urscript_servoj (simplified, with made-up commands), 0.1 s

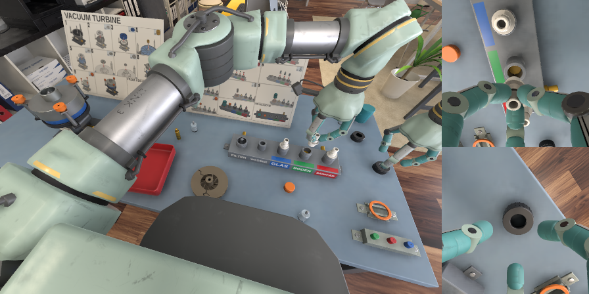R joints 104 59 -106 97 -116 103 -16, 494 -378 63, 0 0 -100, -94 -34 0, 49, tips 0 -33 146, 28 16 146, -28 16 146. L joints 101 -11 -89 70 -118 114 61, 467 -150 126, 0 1 -100, 95 31 0, 8, tips 0 10 145, 11 -7 145, -11 -6 145. Torso joints 296. Base. Head 14 52. Camera 99 15 484, 59 15 -79, 25 -97 0
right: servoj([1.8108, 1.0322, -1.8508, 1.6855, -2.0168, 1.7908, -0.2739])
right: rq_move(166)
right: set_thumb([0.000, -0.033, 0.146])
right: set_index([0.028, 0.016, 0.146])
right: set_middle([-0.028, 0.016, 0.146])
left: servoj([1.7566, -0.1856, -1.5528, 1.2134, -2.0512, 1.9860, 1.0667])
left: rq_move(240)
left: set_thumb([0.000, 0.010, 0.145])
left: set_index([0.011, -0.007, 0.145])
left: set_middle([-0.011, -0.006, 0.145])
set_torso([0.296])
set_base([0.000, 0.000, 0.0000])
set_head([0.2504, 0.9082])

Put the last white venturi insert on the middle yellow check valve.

right: servoj([1.8038, 1.0315, -1.8608, 1.6727, -2.0108, 1.7722, -0.3656])
right: set_thumb([0.000, -0.032, 0.146])
right: set_index([0.028, 0.016, 0.147])
left: servoj([1.7424, -0.1832, -1.5570, 1.2220, -2.0581, 1.9756, 1.0770])
left: rq_move(255)
left: set_thumb([0.000, 0.003, 0.141])
left: set_index([0.000, -0.001, 0.139])
left: set_middle([0.000, 0.000, 0.139])
